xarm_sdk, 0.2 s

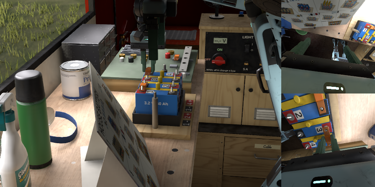R 458 -50 151, 0 0 -100, 100 2 0, 18. L 375 339 345, 0 0 -100, 0 -100 0, 110. Base. Camera 228 1389 669, 16 -91 -39, -99 -17 -2
right.set_servo_cartesian([458.2, -50.2, 151.3, -179.9, -0.2, 91.2])
right.set_gripper_position(138)
left.set_servo_cartesian([375.4, 338.7, 345.2, 180.0, 0.1, 0.0])
left.set_gripper_position(850)
base.move(0.0, 0.0, 0.0)

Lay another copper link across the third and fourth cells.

right.set_servo_cartesian([459.2, -50.5, 141.3, -180.0, -0.2, 91.1])
right.set_gripper_position(0)
left.set_servo_cartesian([375.3, 338.8, 345.2, 180.0, 0.1, 0.0])
